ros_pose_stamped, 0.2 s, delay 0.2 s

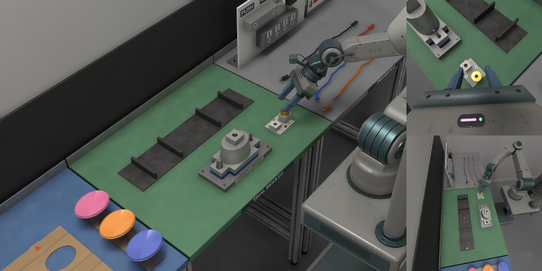R 437 -69 86, 40 48 -78, 77 -64 1, 51. Base. Camera -370 1121 1307, 51 -51 -69, -74 -67 -6
pose: {position: {x: 0.4375, y: -0.0688, z: 0.0862}, orientation: {x: -0.854, y: -0.402, z: -0.300, w: 0.138}}
gripper: {position: 0.0508}
base: {forward: 0.0000, left: 0.0000, turn_left: 0.000}

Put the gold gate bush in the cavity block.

pose: {position: {x: 0.4380, y: -0.0738, z: 0.0772}, orientation: {x: -0.857, y: -0.399, z: -0.296, w: 0.134}}
